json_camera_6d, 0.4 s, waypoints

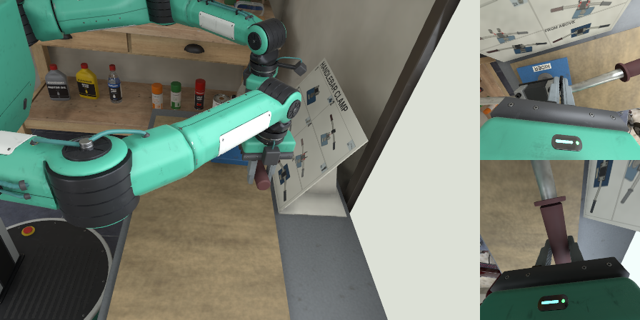R 45 40 807, -13 75 64, 97 -3 23, 32. L 52 -130 938, -4 74 67, -39 60 -70, 5. Base. Camera 699, 13 -75 -65
{"right": {"position": [0.045, 0.040, 0.807], "rotation": [-0.194, -0.657, 0.728, 0.972, -0.027, 0.234], "gripper": 0.032}, "left": {"position": [0.052, -0.130, 0.938], "rotation": [0.919, 0.293, -0.264, -0.392, 0.602, -0.696], "gripper": 0.005}, "base": [0.000, 0.000, 0.000]}

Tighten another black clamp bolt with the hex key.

{"right": {"position": [0.046, 0.040, 0.809], "rotation": [-0.194, -0.657, 0.729, 0.972, -0.028, 0.233], "gripper": 0.000}, "left": {"position": [0.028, -0.113, 0.915], "rotation": [0.667, 0.502, -0.551, -0.743, 0.392, -0.543], "gripper": 0.000}, "base": [0.000, 0.000, 0.000]}
